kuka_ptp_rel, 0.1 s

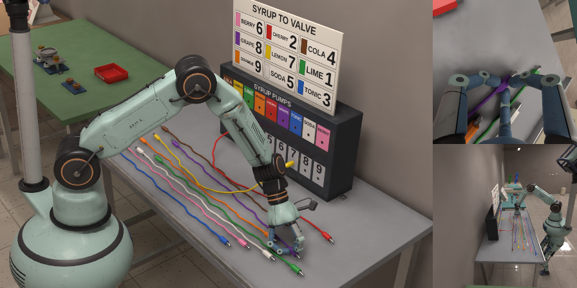R joints 29 46 100 118 -32 5, 421 -384 7, -7 -54 -84, -92 -29 26, 16, tips 0 -16 132, 14 8 130, -13 8 132. Torso joints 305. Base. Camera -477 -1204 1101, 52 68 -52, 79 -61 0

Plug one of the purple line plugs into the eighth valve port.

PTP_REL {A1 -1.39, A2 -0.10, A3 0.92, A4 -5.07, A5 -2.55, A6 5.66}
GRIP(0.2)
